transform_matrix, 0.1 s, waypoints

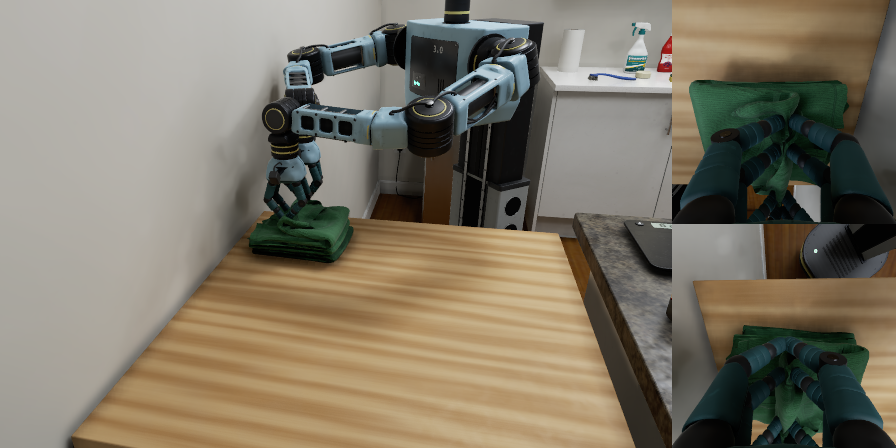R 471 -9 948, 0 0 -100, -78 62 0, 0, tips 18 -3 132, 19 6 133, -19 13 130, -19 -5 130. L 547 86 949, -1 0 -100, 78 -62 0, 1, tips 19 11 129, 19 -6 127, -19 -9 129, -19 10 129. Base. Camera 909 1108 1425, -38 -82 -43, -90 43 -2
right matrix: -0.622 -0.783 0.002 0.471 -0.783 0.622 0.004 -0.009 -0.004 0.001 -1.000 0.948; gripper: 0.000; thumb: 0.018 -0.003 0.132; index: 0.019 0.006 0.133; middle: -0.019 0.013 0.130; ring: -0.019 -0.005 0.130
left matrix: 0.620 0.785 -0.007 0.547 0.785 -0.620 -0.002 0.086 -0.006 -0.004 -1.000 0.949; gripper: 0.001; thumb: 0.019 0.011 0.129; index: 0.019 -0.006 0.127; middle: -0.019 -0.009 0.129; ring: -0.019 0.010 0.129
base: 0.000 0.000 0.000

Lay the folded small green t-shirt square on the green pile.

right matrix: -0.622 -0.783 0.003 0.477 -0.783 0.622 0.004 -0.014 -0.005 0.000 -1.000 0.934; thumb: 0.018 0.018 0.119; index: 0.019 -0.026 0.111; middle: -0.019 -0.012 0.116; ring: -0.019 0.021 0.113
left matrix: 0.610 0.792 -0.010 0.553 0.792 -0.610 -0.007 0.082 -0.012 -0.003 -1.000 0.935; gripper: 0.000; thumb: 0.019 -0.003 0.122; index: 0.019 0.012 0.117; middle: -0.019 0.014 0.116; ring: -0.019 -0.012 0.117
